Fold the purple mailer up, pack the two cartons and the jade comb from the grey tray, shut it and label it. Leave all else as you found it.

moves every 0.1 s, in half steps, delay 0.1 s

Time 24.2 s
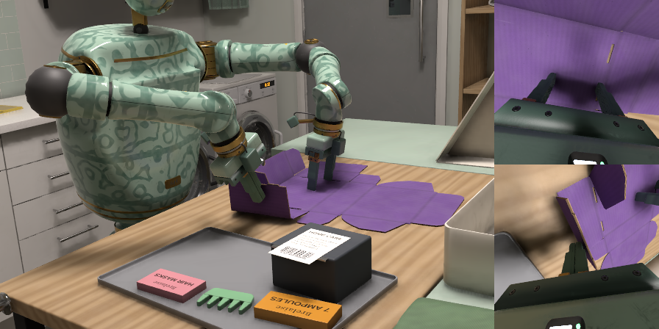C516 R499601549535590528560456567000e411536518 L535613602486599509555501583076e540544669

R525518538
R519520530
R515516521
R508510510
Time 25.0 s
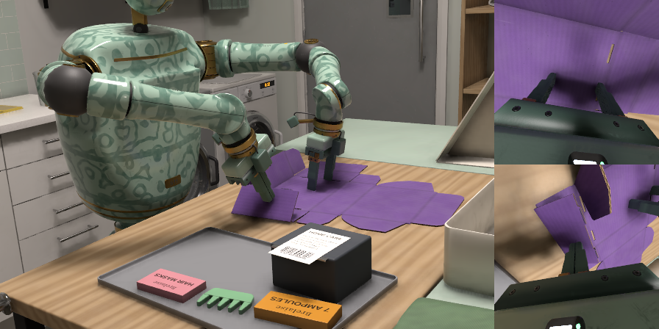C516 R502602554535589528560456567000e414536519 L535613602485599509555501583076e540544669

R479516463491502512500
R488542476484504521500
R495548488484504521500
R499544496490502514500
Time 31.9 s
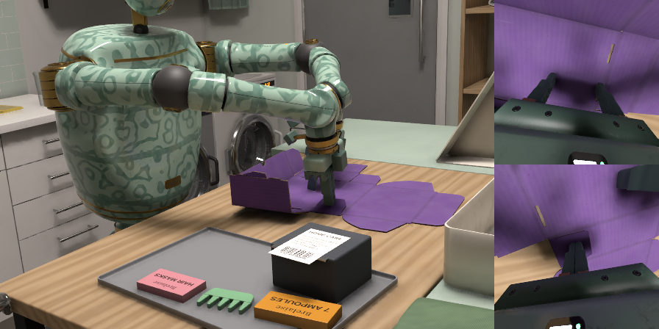C516 R537612566511598518551479584000e460543553 L535613602486599508555501584076e540544669

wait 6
R499504498
R486494498
R468484504
R441484517497500503500
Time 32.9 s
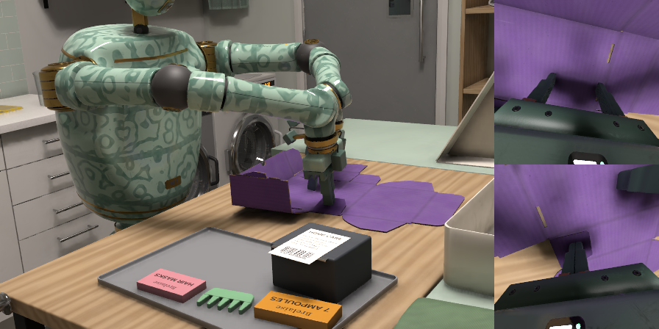C516 R535611566511598518550479584000e459542551 L535613602485599509555501584076e540544669

R426492530495500505500
R449498521
hold
R500500500
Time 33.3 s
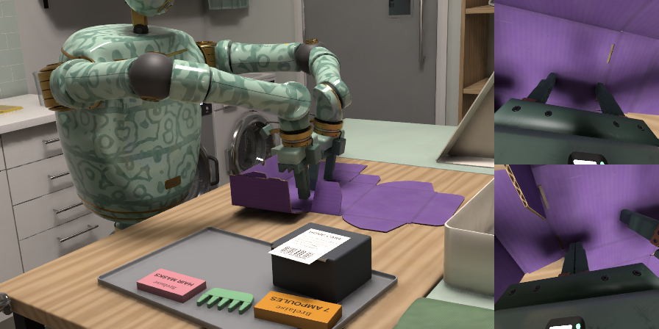C516 R522609570510598515551483584000e451535541 L535613602486599509555501584076e540544669

hold
hold
hold
hold
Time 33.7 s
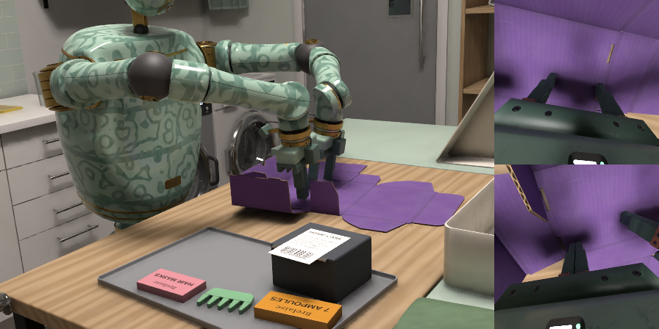C516 R522609570509598515551483584000e451535541 L535613602485599509555501584076e540544669

R501502498500500500540 L503478519499500498460
R501502498500500500540 L507440537496498493460
R499498502500500500540 L508414548493498488460
R498498506498500501540 L500412554492496485463
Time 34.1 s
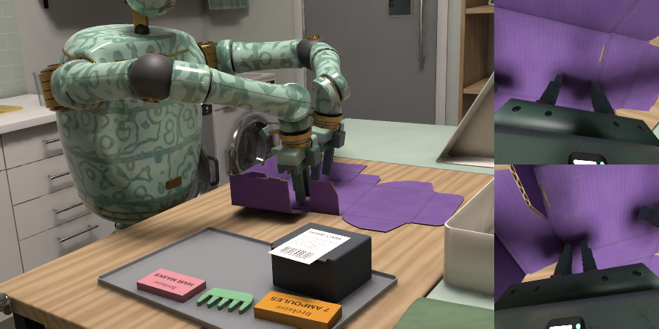C516 R523609570509598515551482584040e451535541 L536605608490599506554500584036e542537678

R501506513490500506534 L484428560492496485500
R505512520485500508500 L465448567495496488500
R507514527482500512500 L443470572497498495500
R505512526482500512500 L427488569
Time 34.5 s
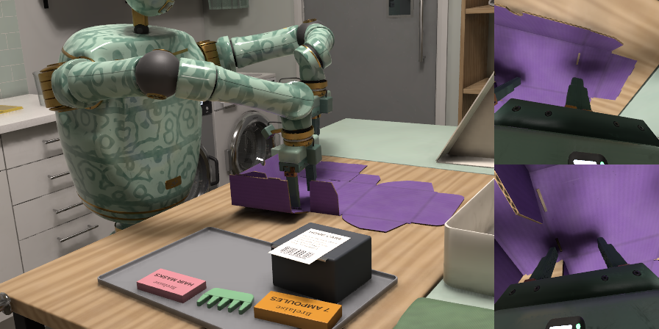C516 R523611573504600507552492585076e457535549 L531591621500600500551500586000e542530695

R502514515488500505500 L422496568
R499514504496500501500 L424502566
R498516499 L434522561502500499500
R500516500 L449546552502500494500
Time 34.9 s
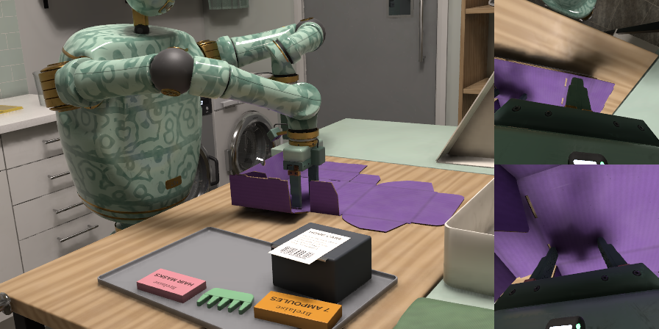C516 R524613576500600500552500586076e460535552 L517591634500600500552500586000e542531702

L475574532502502492500
R498516499 L501586513503502490500
L506556502
L502516501501500498500
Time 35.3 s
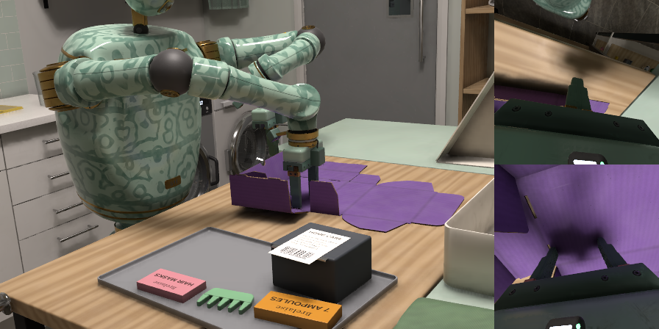C516 R524613576500600501552499585076e459535552 L510607642507600502552495585000e542539703

hold
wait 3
L502500499
hold
L502500499
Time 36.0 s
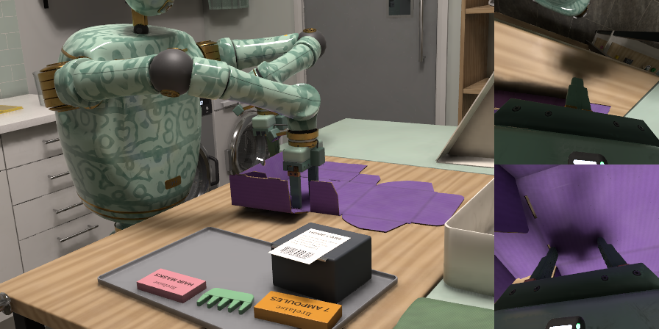C516 R524613576500600501552499585076e459535552 L511608642508600502552495585000e542539703

hold
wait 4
L571500476489500493500
R498518499 L635500452482498489500
L614500448491498502500
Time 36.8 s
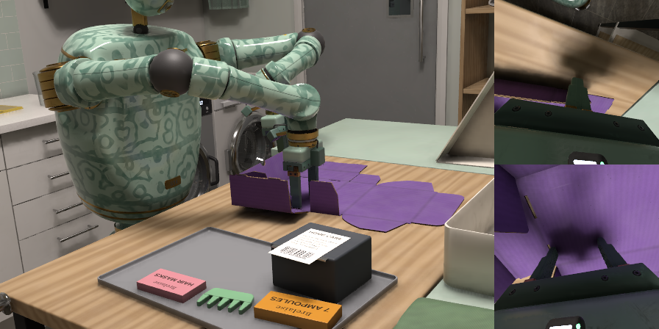C516 R524613576500600501552499585076e459535552 L525608637512599495551498586000e542539707

L563496444505500514500
L528498435510500515500
L504506431507500514500
L481512433492500512500
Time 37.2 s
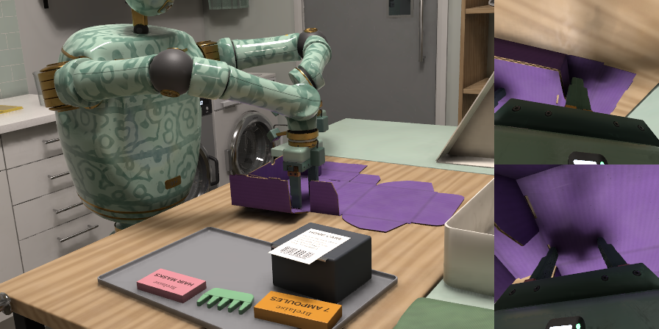C516 R524613576500600501552499585076e459535552 L533608623500600500551500586000e543539694

L460514440480500513500
L443514460477500515500
L435512478478500513500
L456506492486498507500
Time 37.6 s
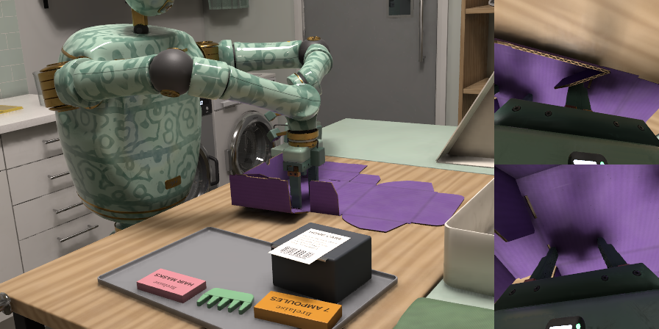C516 R524613576500600501552499585076e459535552 L521610614490598485550518584000e543546692

hold
hold
hold
hold
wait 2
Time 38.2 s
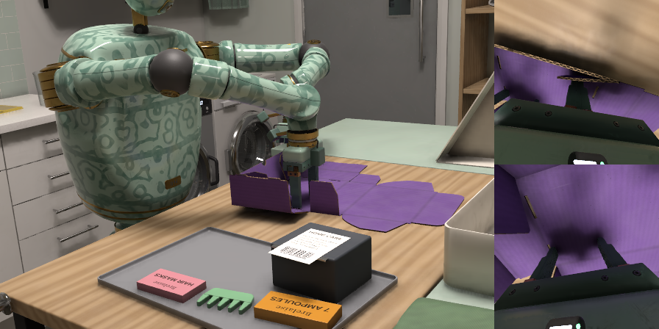C516 R524613576500600501552499585076e459535552 L519610614490598483550520584000e543546693

L500504500
hold
hold
hold
L527498501507502498500
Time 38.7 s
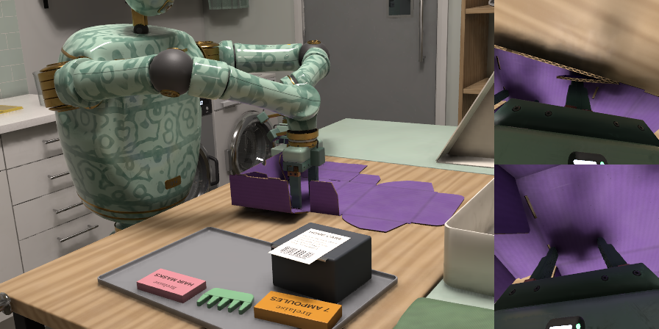C516 R524613576500600501552499585076e459535552 L519611614490598483550520584000e543547693

L550494507514502493500
L559488526522500487500
L557484549524500482500
L531478562513500483500
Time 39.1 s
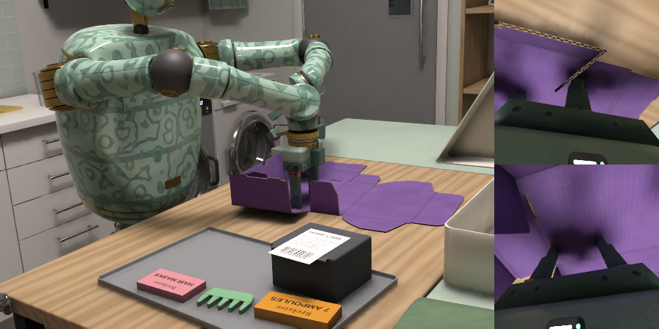C516 R524613576500600501552499585076e459535552 L530609618497600495551506586000e544542691

L496472567498498483500
L457470565490498477500
L427472555488500474500
L421478532
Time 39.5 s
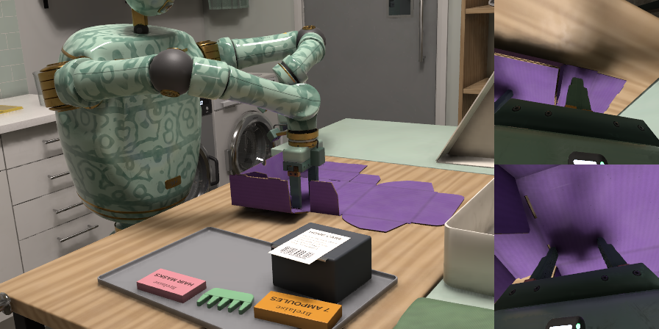C516 R524613576500600501552499585076e459535552 L525603632513599493551500586000e542537703

L427484509504500501500
L446492477501500502500
L471496453495500497500
L501500457
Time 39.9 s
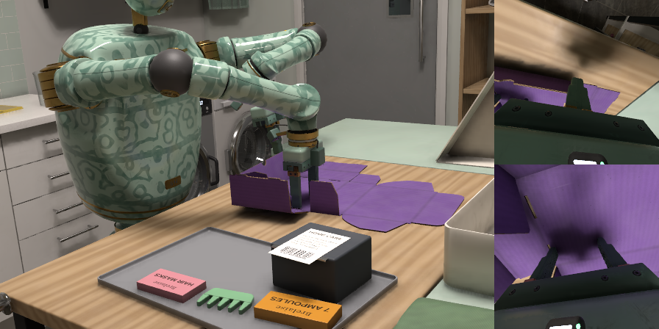C516 R524613576500600501552499585076e459535552 L511600630518598490551499586000e543534694

L525500469
L530500479
L527500485
hold
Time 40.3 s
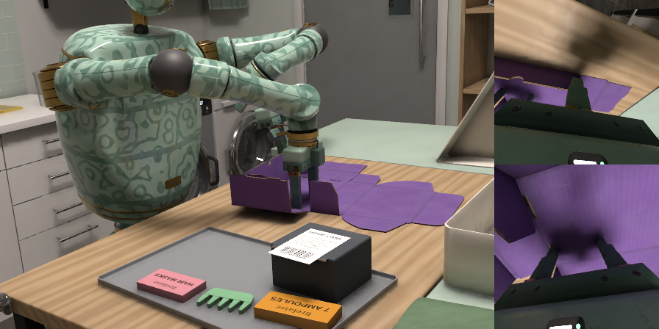C516 R524613576500600501552499585076e459535552 L517600625517598490551500586000e543534693

L505500497
L502500499
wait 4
L501500498
hold
hold
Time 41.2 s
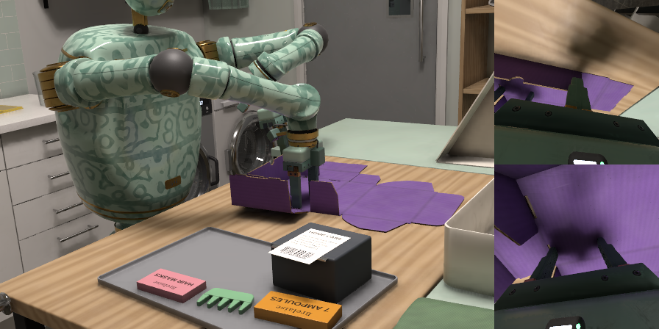C516 R524613576500600501552499585076e459535552 L517600625517598490551500586000e543534693

hold
L508504525
L517508552
L540514560501496502500
L564518555503492505500
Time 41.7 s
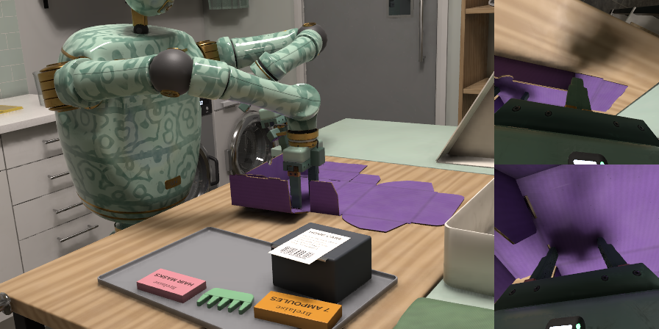C516 R524613576500600501552499585076e459535552 L520601632517598490551500586000e542535704

L581518545504488509500
L589516539507486512500
L591516537507484512500
L594518536507484512500
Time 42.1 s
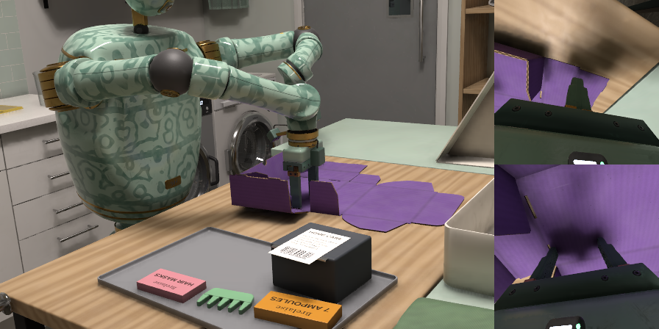C516 R524613576500600501552499585076e459535552 L538605642510599495542501591000e539538717

L592516535505484512500
L588516534506484510500
L569524527506488508500
L545530516503492505500
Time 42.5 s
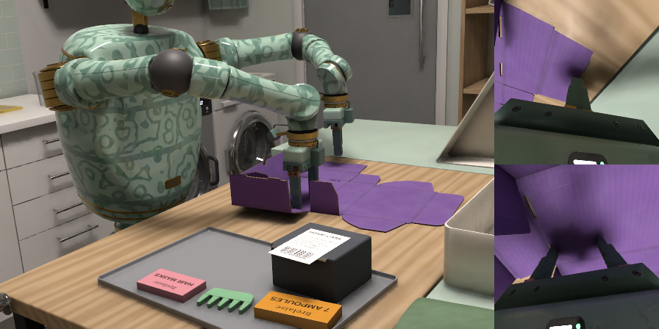C516 R524613576500600501552499585076e459535552 L556608649502600499532501595000e538539719

L523526508502496501500
L508520502
L501516498
L501514498
